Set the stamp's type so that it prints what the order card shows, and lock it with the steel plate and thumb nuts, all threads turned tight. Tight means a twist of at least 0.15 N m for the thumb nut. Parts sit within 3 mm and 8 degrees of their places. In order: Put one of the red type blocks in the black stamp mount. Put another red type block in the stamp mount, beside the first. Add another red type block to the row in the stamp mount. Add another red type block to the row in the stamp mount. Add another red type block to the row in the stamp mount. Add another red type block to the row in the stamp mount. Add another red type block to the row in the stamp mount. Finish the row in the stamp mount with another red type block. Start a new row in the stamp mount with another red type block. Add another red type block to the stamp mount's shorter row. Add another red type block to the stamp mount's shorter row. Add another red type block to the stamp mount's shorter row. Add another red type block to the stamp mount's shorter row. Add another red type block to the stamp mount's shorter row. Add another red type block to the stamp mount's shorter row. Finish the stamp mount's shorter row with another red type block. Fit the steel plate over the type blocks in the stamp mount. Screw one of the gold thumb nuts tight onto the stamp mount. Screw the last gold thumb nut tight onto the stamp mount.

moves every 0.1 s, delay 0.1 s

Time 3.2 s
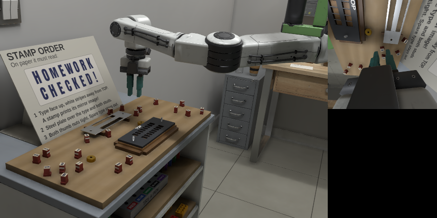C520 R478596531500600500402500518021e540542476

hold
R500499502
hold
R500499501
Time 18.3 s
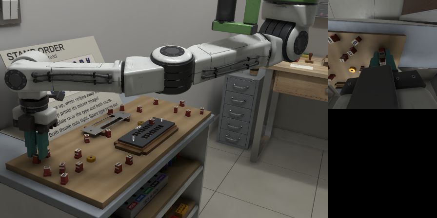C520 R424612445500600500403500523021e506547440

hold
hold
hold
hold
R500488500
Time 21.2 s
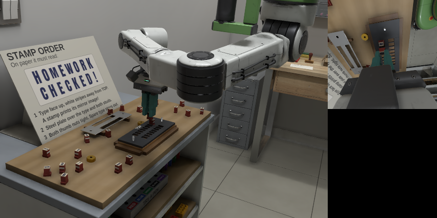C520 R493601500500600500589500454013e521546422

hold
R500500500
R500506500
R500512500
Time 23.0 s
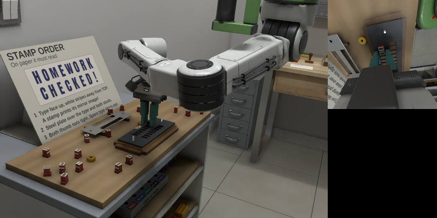C520 R493608500500600500589500454021e522550422

R500498500
R500491500
R499484502500499500500
R494487510500496500500
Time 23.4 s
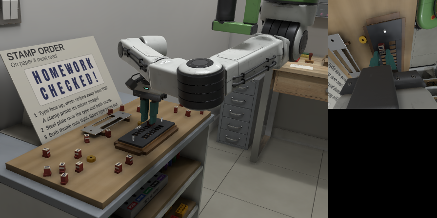C520 R493605500500600500589500455021e521549423

R487495522500492500500
R478500538500486500500
R470500550500481500500e460499547
R466500556500479500500
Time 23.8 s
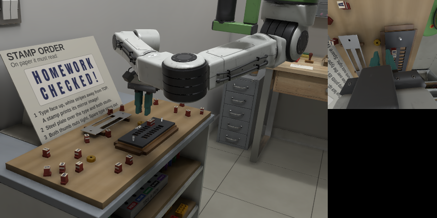C520 R486603512500600500595500469021e513549431

R466499557500478501500
R467500557500478501500
R468500554500479501500
R474504543500484500500e483499546
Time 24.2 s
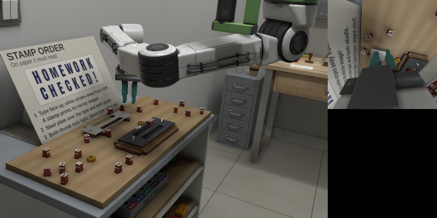C520 R471603539500600499600500504021e496549461

R481506530501489500500e490499532
R490505515501494501500
R497502505
R500500500
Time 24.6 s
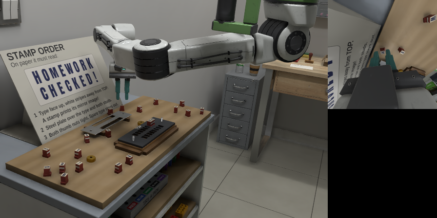C520 R466605547500600500599500514021e494549470

hold
hold
hold
R500508500
R500516500
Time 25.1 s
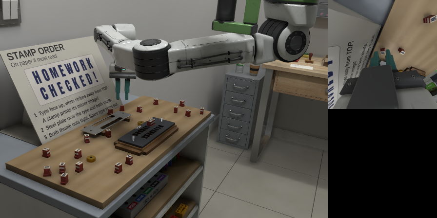C520 R466607547500600500599500514021e494550470

R500517500
R500513500
R500507500
hold
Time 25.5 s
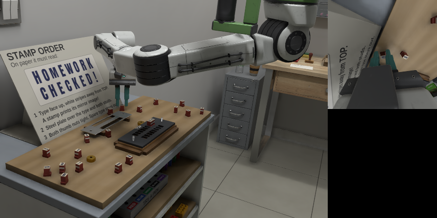C520 R466612547500600500599500514021e495553470

hold
R500500500500501500479
hold
hold
hold
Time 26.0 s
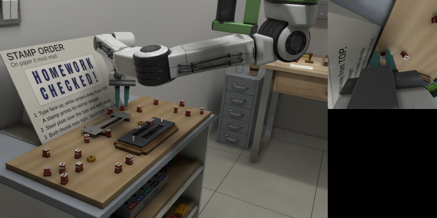C520 R466612547500600500599500513015e495553470

hold
hold
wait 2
R501488500
R501476499500498500500
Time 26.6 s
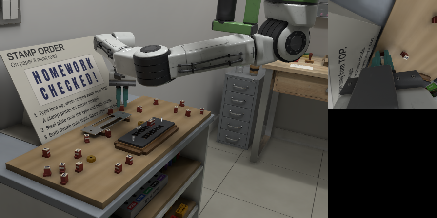C520 R466612547500600500599500514013e495553470

R503472493500490500500
R507475486500481500500e501487487
R513482477500468500500
R517489470500457500500
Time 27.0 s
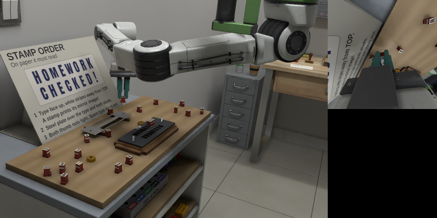C520 R468601543499600500594501533013e495548464

R518496466500451499500
R518499466500450499500e516509467
R518500466500450499500e517508469
R519499466499451499500e517500468
